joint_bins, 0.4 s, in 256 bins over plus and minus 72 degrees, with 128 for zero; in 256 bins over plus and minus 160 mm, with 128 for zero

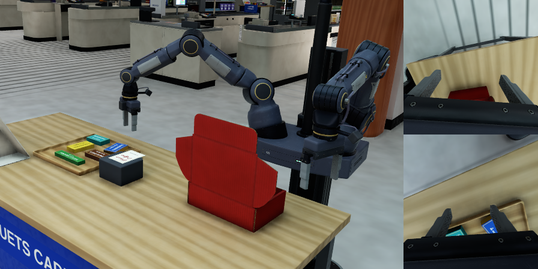R joints 44 41 -32 66 15 59 -50, 313 -683 85, 1 0 -100, 37 93 0, 72. L joints -2 45 -5 58 -18 77 -109, 606 270 215, 0 2 -100, 93 -36 -1, 110. Torso joints 530. Base. Camera 1711 599 702, -79 -51 -32, -56 83 5

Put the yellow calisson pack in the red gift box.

128 128 128 128 128 128 128 166 128 128 128 128 128 128 128 255 128 129 48 141
